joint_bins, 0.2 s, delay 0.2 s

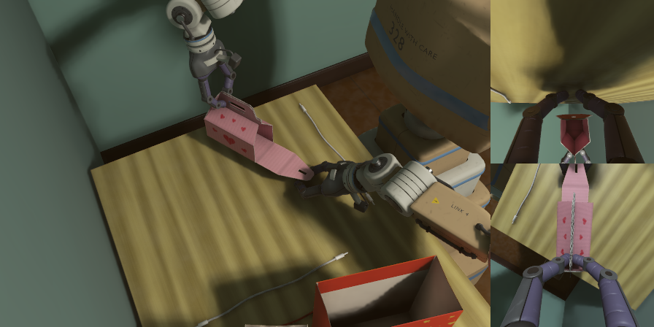R joints 123 -7 -143 43 -65 72 115, 499 -128 154, -13 18 -98, 88 47 -3, 0, tips 0 -8 145, 0 5 145. L joints 73 43 -88 123 -34 -25 -5, 400 54 16, 36 -67 -64, 88 48 0, 10, tips 0 13 146, 0 -13 146. Torso joints 374. Base. Camera 740 626 960, -21 -57 -80, -90 43 -7

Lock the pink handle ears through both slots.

120 132 136 129 127 118 127 0 128 128 128 128 128 128 128 128 128 128 128 128 128 20 128 128 128 128 128 128 128 128 128 128
